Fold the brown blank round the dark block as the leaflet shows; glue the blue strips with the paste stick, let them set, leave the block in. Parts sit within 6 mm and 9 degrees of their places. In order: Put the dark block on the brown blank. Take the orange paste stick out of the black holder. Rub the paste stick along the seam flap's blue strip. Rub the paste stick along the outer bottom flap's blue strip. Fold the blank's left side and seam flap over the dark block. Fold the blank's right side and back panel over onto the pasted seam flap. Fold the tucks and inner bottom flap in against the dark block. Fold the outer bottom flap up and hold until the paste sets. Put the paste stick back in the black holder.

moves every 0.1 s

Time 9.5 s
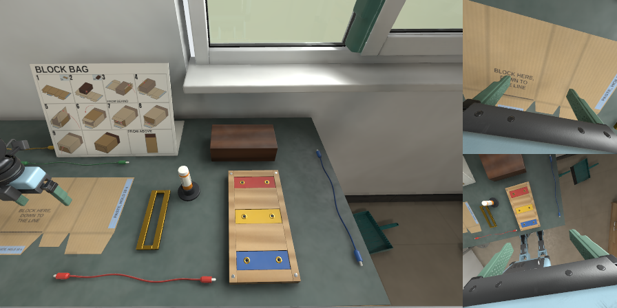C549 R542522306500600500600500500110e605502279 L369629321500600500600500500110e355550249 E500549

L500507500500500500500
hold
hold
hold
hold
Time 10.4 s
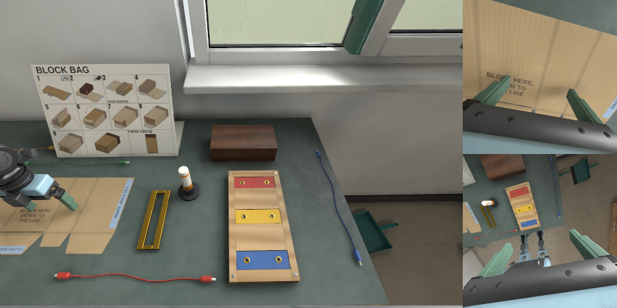C549 R542522306500600500600500500110e605502279 L369636322500600500600500500110e356552252 E500549

L500511500
L500508500
hold
hold
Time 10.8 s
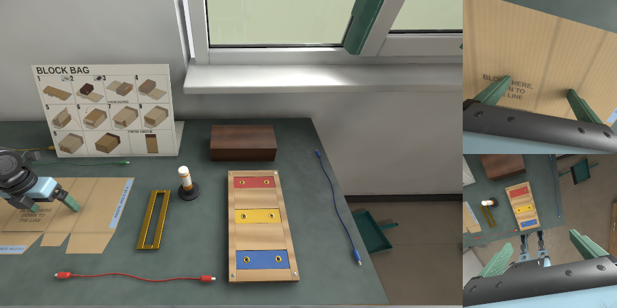C549 R542522306500600500600500500110e604502279 L369638322500600500600500500110e357553253 E500549

hold
hold
L506505497
L512504493
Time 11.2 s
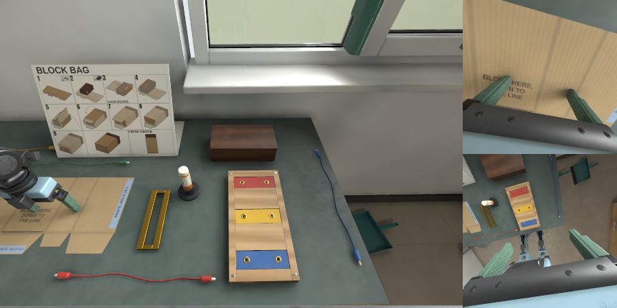C549 R542522306500600500600500500110e605502279 L370638322500600501600500501110e357553252 E500549

L519504489
L522503486
L521503487
L515503491
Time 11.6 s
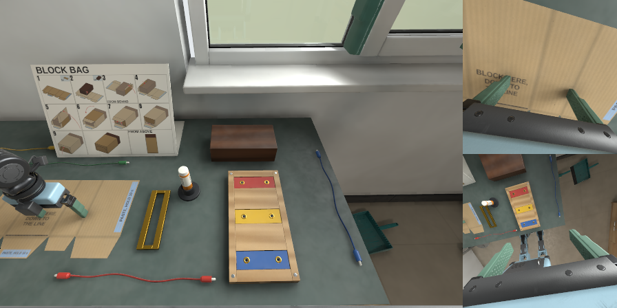C549 R542522306500600500600500500110e605502279 L377638317500600501600500501110e356552250 E500549

L508503494
L504503497
hold
hold
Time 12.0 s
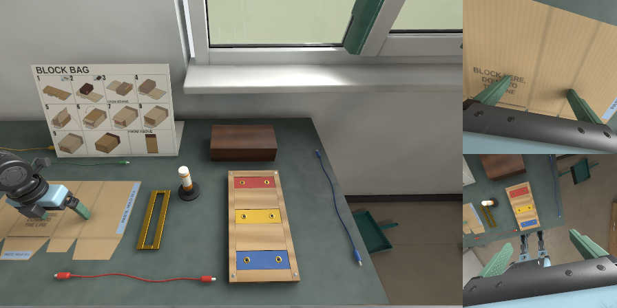C549 R542522306500600500600500500110e605502279 L380638316500600501600500501110e356552250 E500549

L504503496
L507503494
L509503494
L508503494
